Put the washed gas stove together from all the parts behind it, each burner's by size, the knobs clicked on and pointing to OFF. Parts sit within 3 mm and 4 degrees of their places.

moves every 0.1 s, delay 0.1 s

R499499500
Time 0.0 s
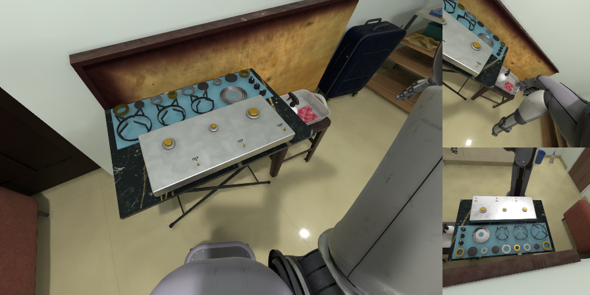C556 R611571324500600500493500600081t513490603i518589604m503590605r489590602e547511277 E496557

R499502500
R499508500e501509500
R499517499e500518500
R499525499e500525500
R499530500e501526500
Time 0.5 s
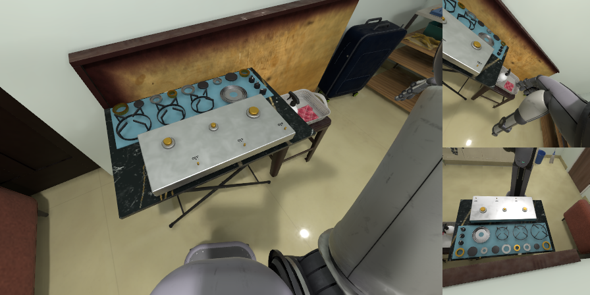C556 R611572324500600500493500600081t513490603i518589604m503590605r489590602e548512277 E496556

R499529500e501526500
R499526500e501525500
R499523499e500525500
R499522499e500525500
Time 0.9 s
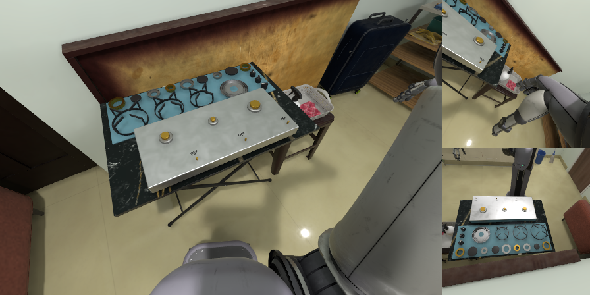C556 R611573324500600500493500600081t513490603i518589604m503590605r489590602e548512277 E496557

R499518500e499525500
R499511500e499518499
hold
hold
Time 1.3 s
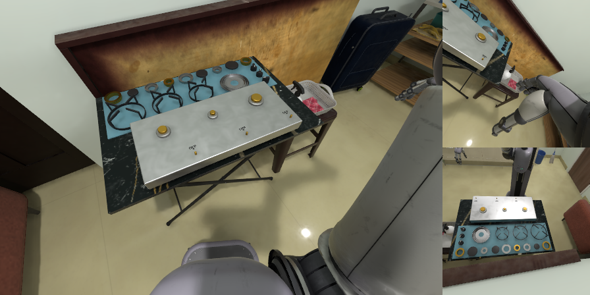C556 R611571324500600500493500600081t513490603i518589604m503590605r489590602e548511277 E496557

hold
hold
hold
B500499501
B499496506
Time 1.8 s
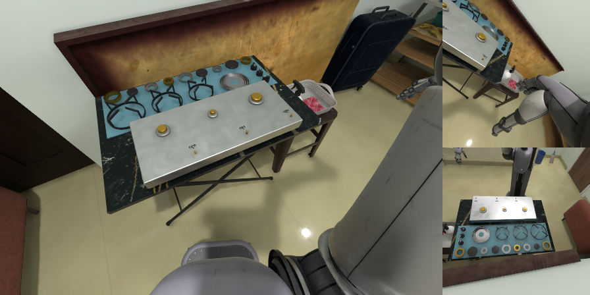C556 R611571324500600500493500600081t513490603i518589604m503590605r489590602e548511277 E496557

B499490514
B498484523
B498478531
B497473538
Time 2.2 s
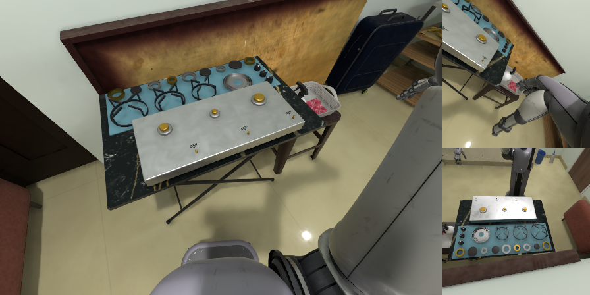C556 R611571324500600500493500600081t513490603i518589604m503590605r489590602e548511277 E496557

B497468545
B497464553
B497459559
B497455565
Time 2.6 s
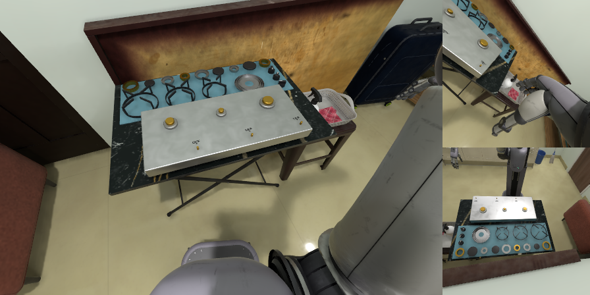C556 R611571324500600500493500600081t513490603i518589604m503590605r489590602e548511277 E496557

B497452569
B497449574
B497446577
B497444580
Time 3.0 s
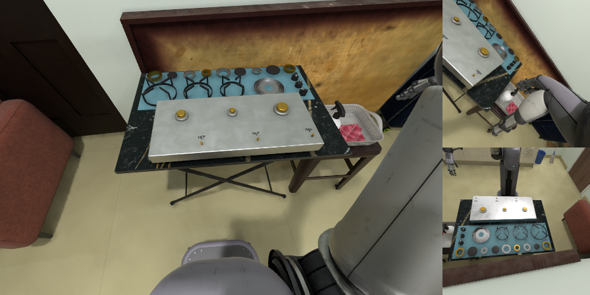C556 R611571324500600500493500600081t513490603i518589604m503590605r489590602e548511277 E496557

B496443581
B496443583
B497443583
B497443582
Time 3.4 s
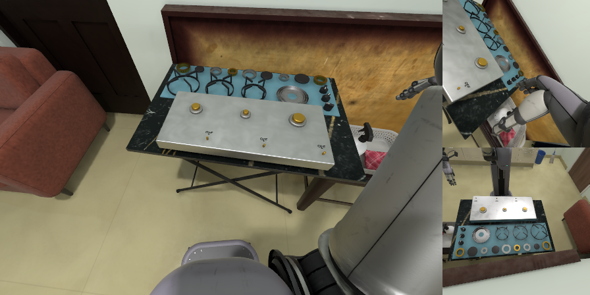C556 R611571324500600500493500600081t513490603i518589604m503590605r489590602e547511277 E496557

B497444580
B497446578
B497448574
B497451570
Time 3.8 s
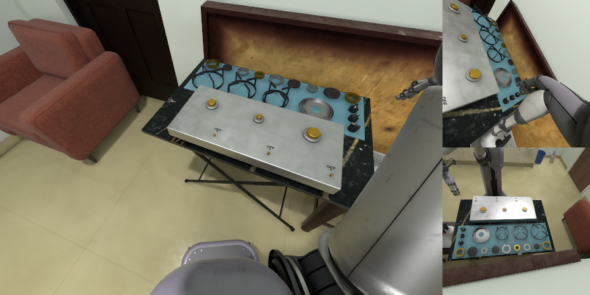C556 R611571324500600500493500600081t513490603i518589604m503590605r489590602e547511277 E496557

B497455566
B497459560
B497463554
B497467547
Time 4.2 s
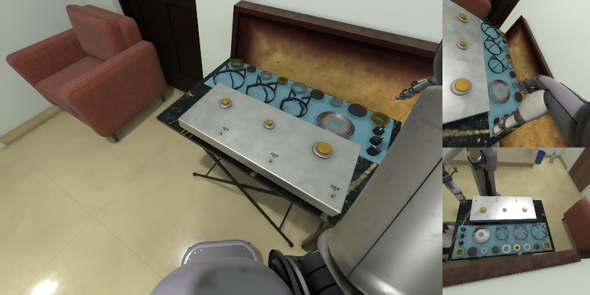C556 R611571324500600500493500600081t513490603i518589604m503590605r489590602e547511277 E496557

B497472540
B497478532
B498484524
B499489516
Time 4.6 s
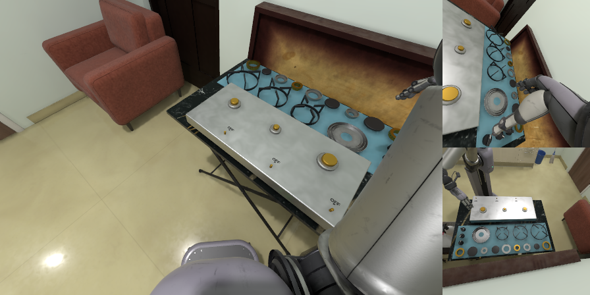C556 R611571324500600500493500600081t513490603i518589604m503590605r489590602e547511277 E496557

B499494508
hold
hold
hold
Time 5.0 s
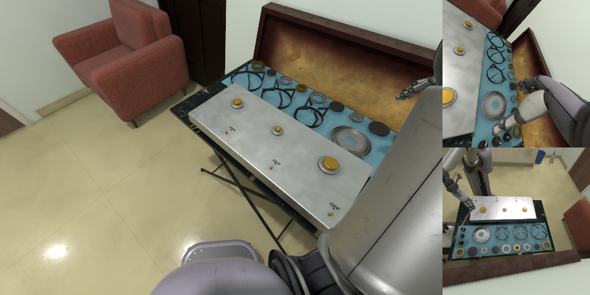C556 R611571324500600500493500600081t513490603i518589604m503590605r489590602e547511277 E496557

hold
hold
E488499
E462498
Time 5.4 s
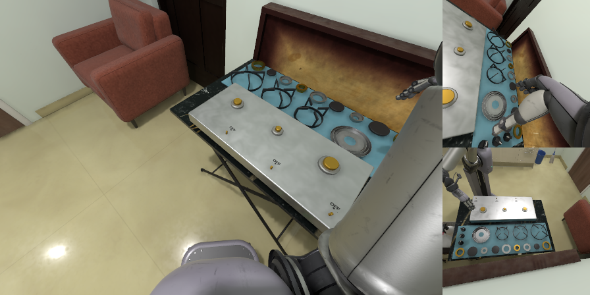C556 R611571324500600500493500600081t513490603i518589604m503590605r489590602e548511277 E496557

E429497
E401496
E390496
E399496
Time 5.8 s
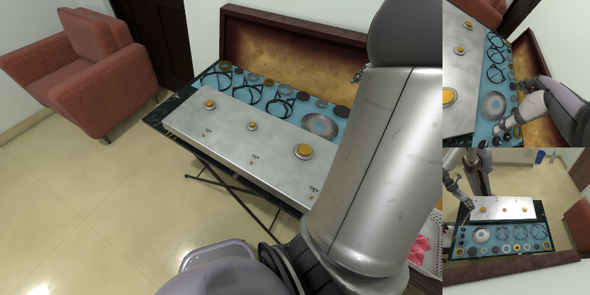C556 R586571348500600500469500595081t513490603i518589604m503590605r489590602e536512287 E482556

E426497
hold
hold
hold
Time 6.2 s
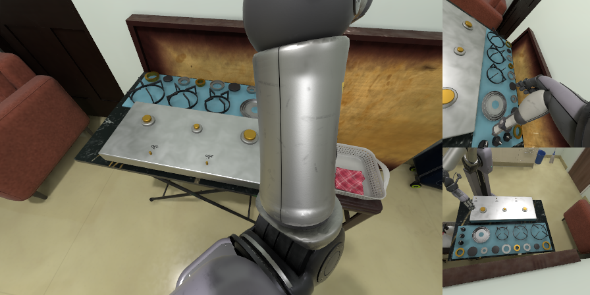C555 R539571371500600500437500578081t513490603i518589604m503590605r489590602e514512296 E461555

hold
hold
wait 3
R500500497498501501500
R500502493495503502500e503499500
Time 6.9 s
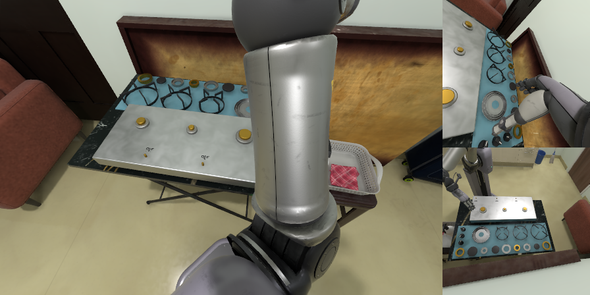C555 R537571372500600500436500576081t513490603i518589604m503590605r489590602e512512296 E460555

R501505489491506503500e506498499
R502507484488508505500e509497498
R503510479484511506500e512497497
R504511475480514506500e514496497
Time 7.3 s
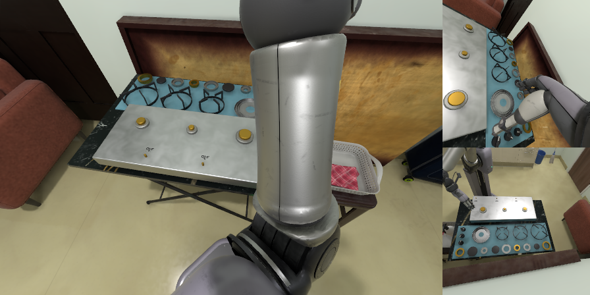C555 R537574367495599488441507581081t513490603i518589604m503590605r489590602e514511296 E460555

R504512471476516506500e516496497
R503517472473516503500e519497500
R502524475470514498500e521501505
R503529480470511492500e523504509
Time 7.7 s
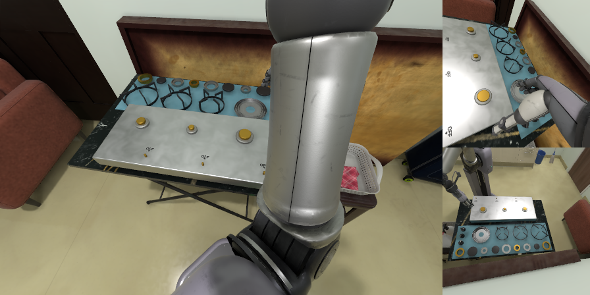C555 R538579356484591461457529585081t513490603i518589604m503590605r489590602e520510295 E460555

R504531484471510487500e524506511
R506529488475510483500e525507512
R507527493480510480500e525509512
R509524499485510477500e526510511
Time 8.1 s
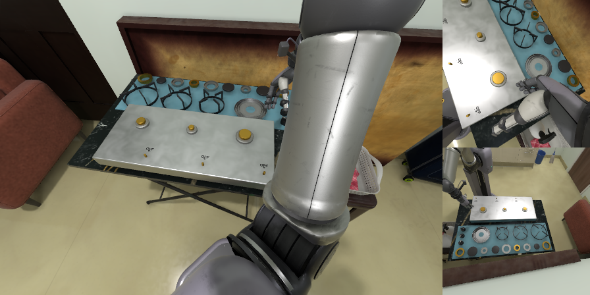C555 R540590350491574433475563573081t513490603i518589604m503590605r489590602e528512299 E460555

R509521507491510476500e527511511
R509518515498510475500e527512510
R507514523505511476500e525513509
R505510530512511478500e525514508
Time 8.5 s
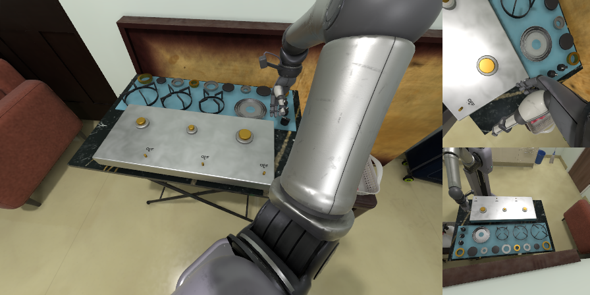C555 R544597353503568426505573568081t513490603i518589604m503590605r489590602e538515303 E460555

R503506536518511481500e524514508
R499502544523510484500e522515509
R493498553527507489500e520518511
R488493559530504494500e517519512
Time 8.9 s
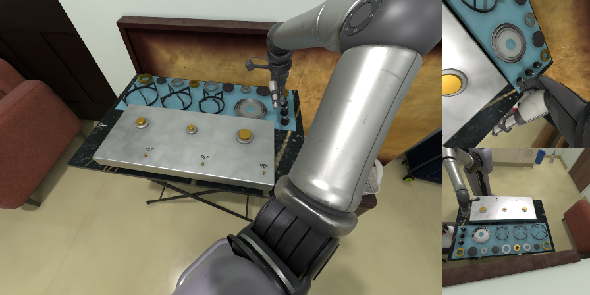C555 R545600368511581442529553580081t513490603i518589604m503590605r489590602e546521306 E460555

R485488560530502498500e515520512
R485483555529502501500e514519510
R487480549527503503500e513518508
R490479542525503505500e512515507
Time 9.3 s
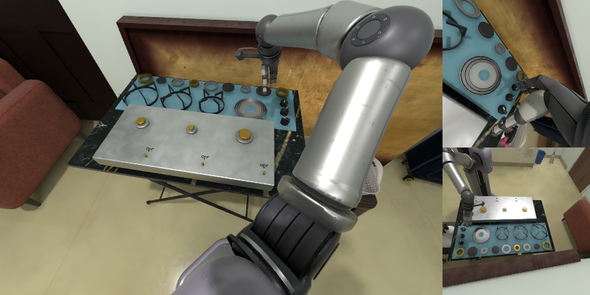C555 R540596390511596474533521592081t513490603i518589604m503590605r489590602e552527310 E460555

R492480535522503505500e510513505
R495482528518503505500e508511504
R496485520513503504500e506509503
R498489513509502503500e504506503
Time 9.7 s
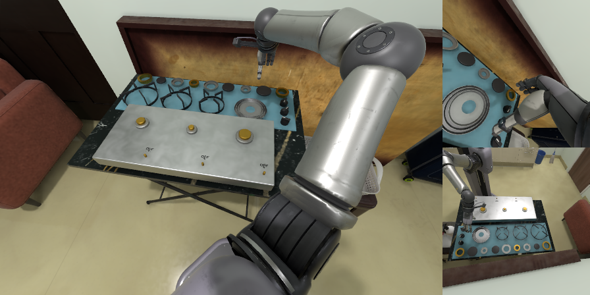C555 R537589403504600500537499593081t513490603i518589604m503590605r489590602e555532312 E460555

R499493507e503504501
hold
R499499500501500500500
R499499499
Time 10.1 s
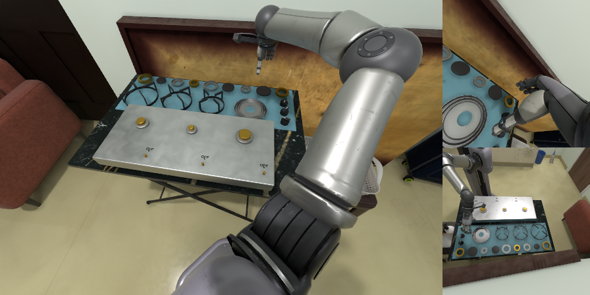C555 R537587406502600505538494592081t513490603i518589604m503590605r489590602e556534313 E460555

hold
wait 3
R499499498
hold
R499498498
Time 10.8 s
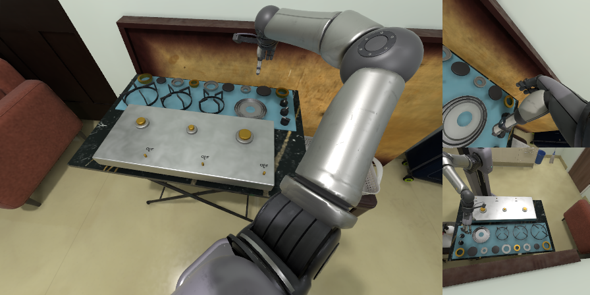C555 R536587406502600506538494592081t513490603i518589604m503590605r489590602e557534313 E460555

hold
hold
hold
B499500499
B498502497
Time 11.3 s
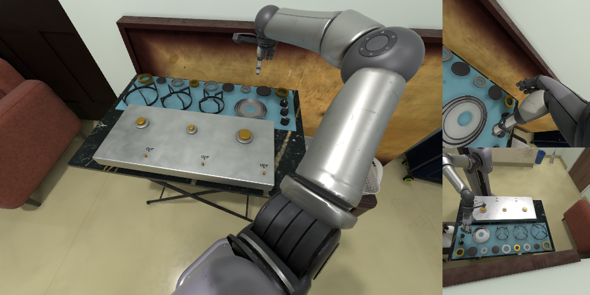C555 R536587406502600506538494592081t513490603i518589604m503590605r489590602e557534312 E460555

B497502495
hold
hold
hold
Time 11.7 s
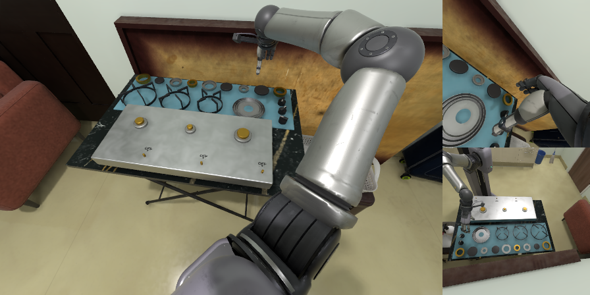C555 R536587406502600506538494592081t513490603i518589604m503590605r489590602e556534313 E460555

hold
hold
hold
hold
hold
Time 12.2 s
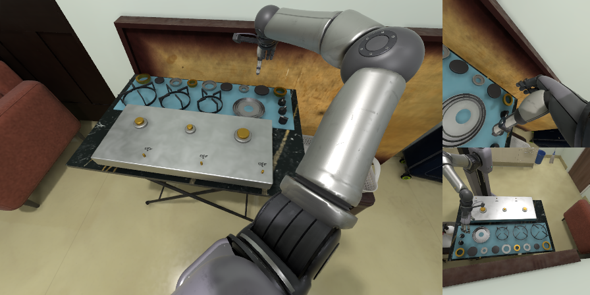C555 R536587406502600506538494592081t513490603i518589604m503590605r489590602e557534312 E460555

Rm500498500
Ri498500500m500483498r500489501
Ri496500500m500460486r500467495
Ri496500500m501452466r501448474
Ri497500500m502465461r502455458
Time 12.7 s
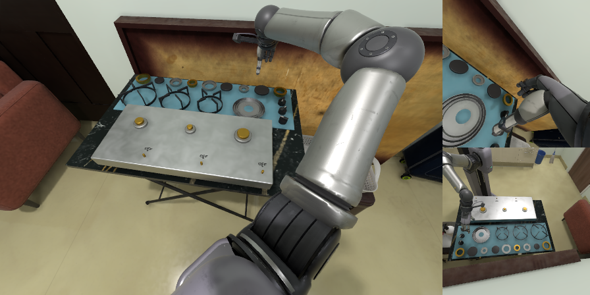C555 R536587406502600506538494592073t513490603i515589604m503562599r489568601e557534312 E460555

Rm502485470r502476459
hold
Rr501501491
Rt500501500i500499500r500501497
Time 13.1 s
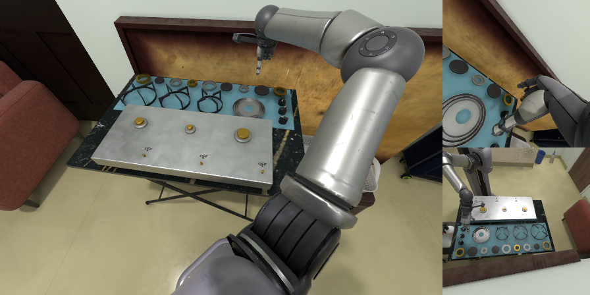C555 R536587406502600506538494592061t513489603i513589604m505537563r492533557e557534312 E460555

R499507501500498500500t500508501i499492501r500500499
R499517504500494500500t500511497i500488495
R498534508500490500500t500514491i500485488
R498547510500487500500t500513487i500488487
